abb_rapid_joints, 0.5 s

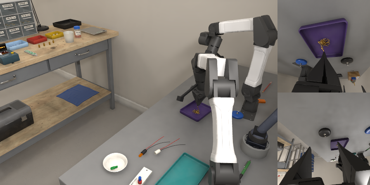R joints -22 1 106 79 61 -102, 319 -354 112, 10 48 -87, -98 19 -1, 75. L joints 61 40 65 62 71 -65, 279 -126 52, -19 -34 -92, 80 -60 6, 0. Camera 54 811 663, 44 -74 -51, -85 -52 1
T_ROB_R: MoveAbsJ [-21.6,0.9,106.0,78.8,60.9,-102.5], vmax, fine, tool0;
T_ROB_R: g_MoveTo 75.0;
T_ROB_L: MoveAbsJ [60.5,40.3,65.2,61.9,70.8,-65.0], vmax, fine, tool0;
T_ROB_L: g_MoveTo 0.0;

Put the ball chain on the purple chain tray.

T_ROB_R: g_MoveTo 74.8;
T_ROB_L: MoveAbsJ [60.3,42.9,66.6,58.8,69.4,-62.9], vmax, fine, tool0;
